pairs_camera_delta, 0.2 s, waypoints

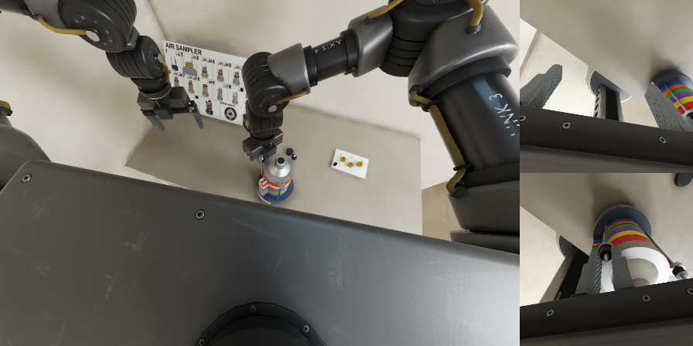R 8 -51 581, 0 39 92, 81 -53 23, 15. L -245 -147 536, 0 40 92, 99 -9 4, 110. Base. Camera 751, 0 -40 -92

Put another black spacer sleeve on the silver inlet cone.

R: position x=+0 y=+0 z=+0 rotation rx=+0.0 ry=+0.1 rz=+0.1 grip=-15 | L: position x=+0 y=-1 z=+0 | base forward=+0 left=+0 turn_left=+0.0
